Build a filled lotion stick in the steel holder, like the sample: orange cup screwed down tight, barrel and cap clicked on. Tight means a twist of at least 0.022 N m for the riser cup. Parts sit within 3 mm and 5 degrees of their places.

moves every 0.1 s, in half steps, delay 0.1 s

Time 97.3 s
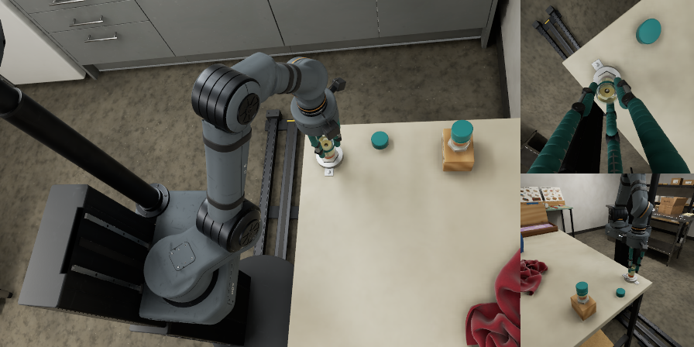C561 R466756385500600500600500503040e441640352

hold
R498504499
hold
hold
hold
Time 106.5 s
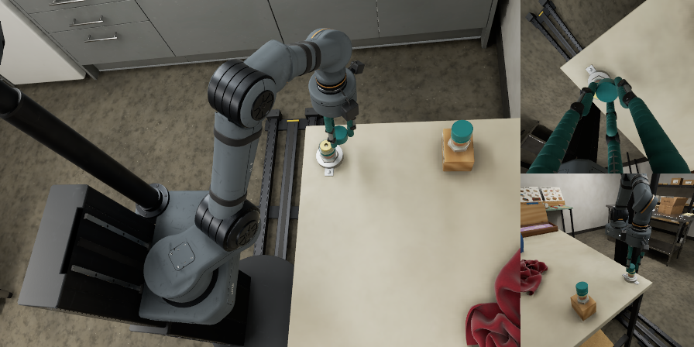C561 R472748387493599491600507502042e444643355

R475516497
R490514498
hold
hold
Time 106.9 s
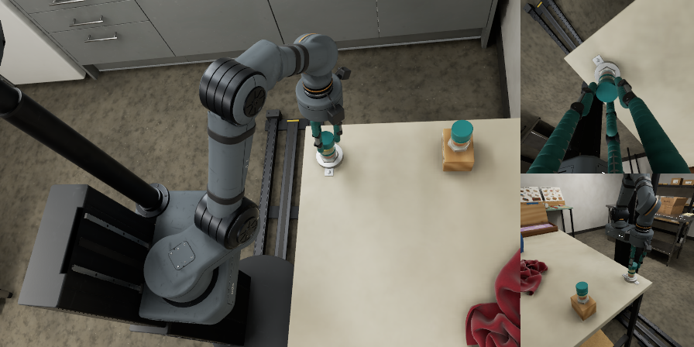C561 R467751386492599489600509503042e443643357

hold
hold
R500504500
R500510500
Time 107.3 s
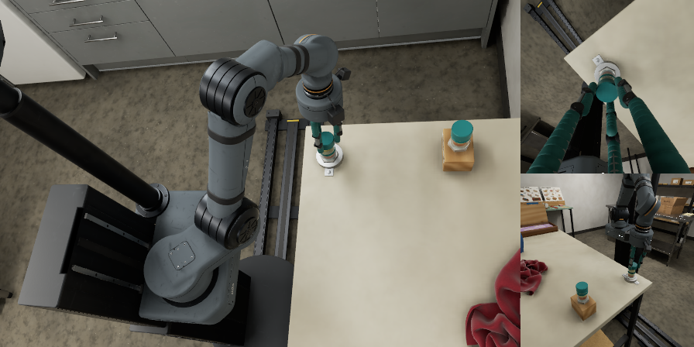C561 R467751386492599489600509502042e444643357

R501512498
R501508498
R498504499
R497502497
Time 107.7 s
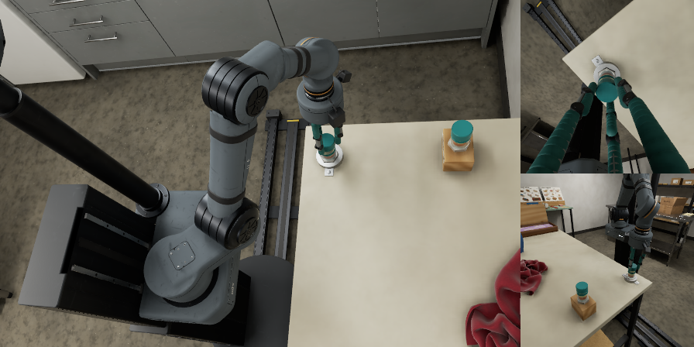C561 R467753386492599489600509502042e444644357

R495502496
R499504497503500499500
R499506497505500498500
R499506497514500489500
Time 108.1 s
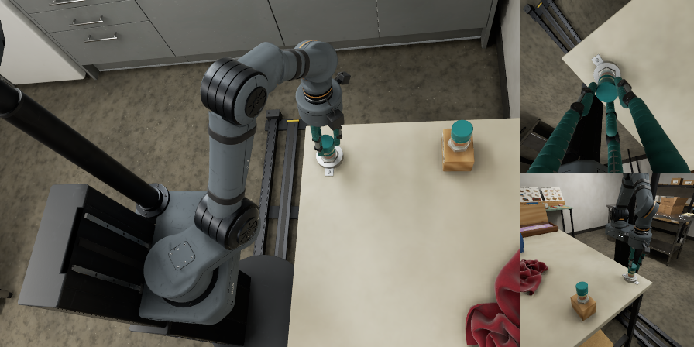C561 R466754385493599491600508503042e444643356

R498504499518500484500
R498504499511500490500
R502506501
R502508501
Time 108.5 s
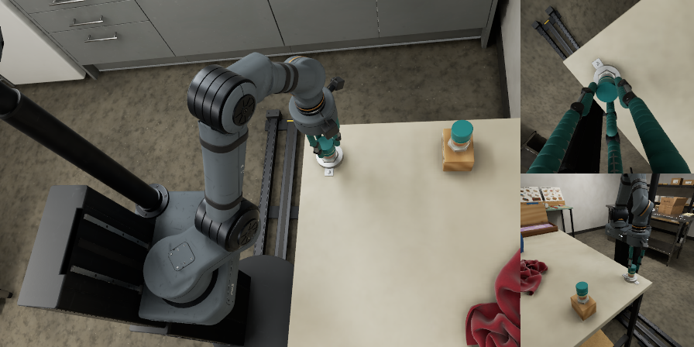C561 R466755385500600500600500503042e440640352

R502506501
R500508500
R500512500
R500514500
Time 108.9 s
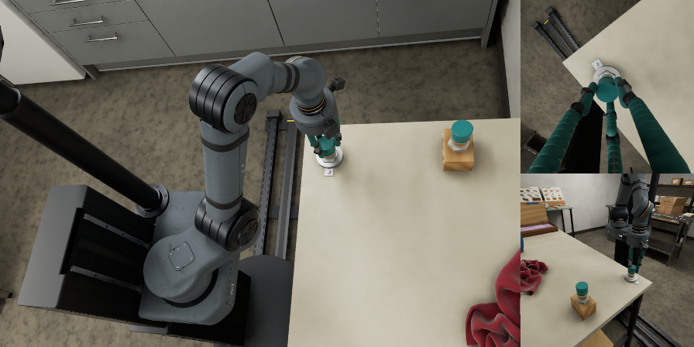C561 R466755385500600500600500503042e441640352

R500516500
R502502501
hold
hold
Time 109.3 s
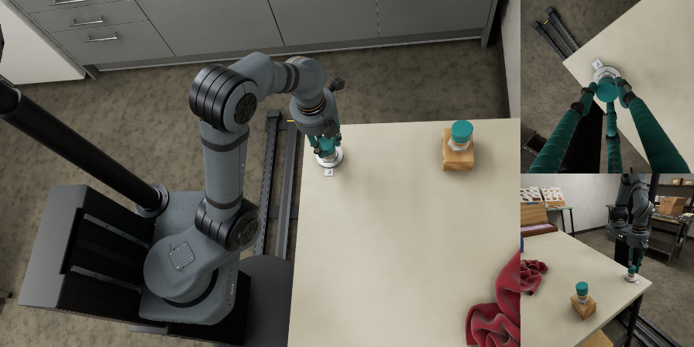C561 R466756385500600500600500503042e441640352

R500502500
hold
hold
R500496500
R500492500
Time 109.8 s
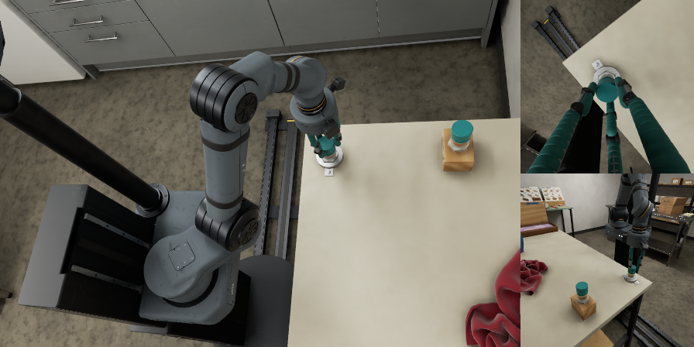C561 R466756385500600500600500503042e441640352

hold
R500496500
R500498500
hold
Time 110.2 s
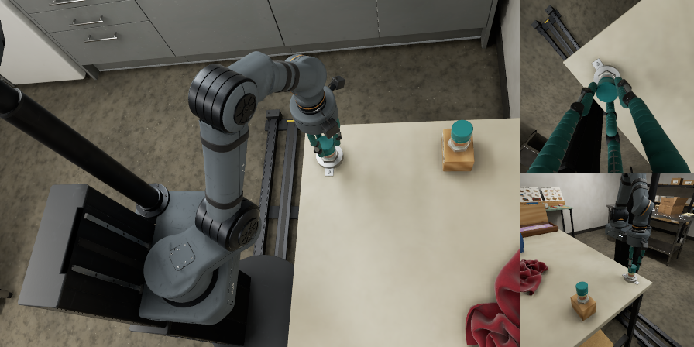C561 R466754385500600500600500503042e440640352

hold
R500504500
R500508500500500500515
R500506500
hold
